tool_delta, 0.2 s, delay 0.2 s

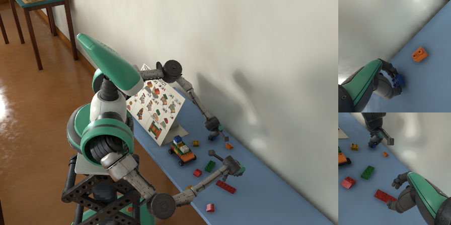R 303 1199 1027, -13 99 8, 60 1 80, 42, tips 15 18 124, 23 75 125, 6 75 125, -10 40 66, -21 39 59. L 275 1261 1365, -24 94 25, -71 0 -70, 30, tips 15 -21 125, 24 -66 125, 6 -66 126, -10 -40 66, -21 -39 59. Base. Camera 1285, 2 63 78, 100 -3 0

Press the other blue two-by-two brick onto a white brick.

R501500500500500500501t500500500i500500500m500500500r500500500l500500500 L476533438501500504481t502473492i499515496m500509496r500500496l501500497 B500500500
